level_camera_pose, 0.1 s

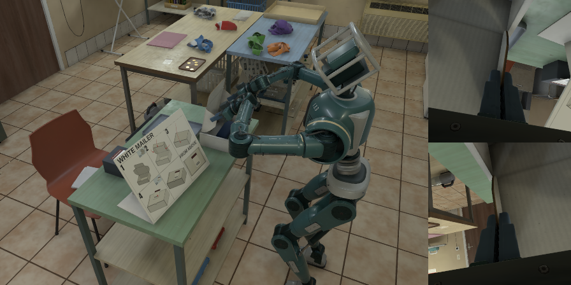R 84 934 1595, -70 62 36, -47 -1 -88, 2. L -3 933 1406, -74 62 27, -34 1 -94, 2. Base. Camera 1964, 0 61 79, 100 0 0
R521734649430562536453499412002 L499733602426562527466501406002 B500500500

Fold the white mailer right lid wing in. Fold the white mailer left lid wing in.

R524736647423549540453500412000 L503736600418549530466501406000
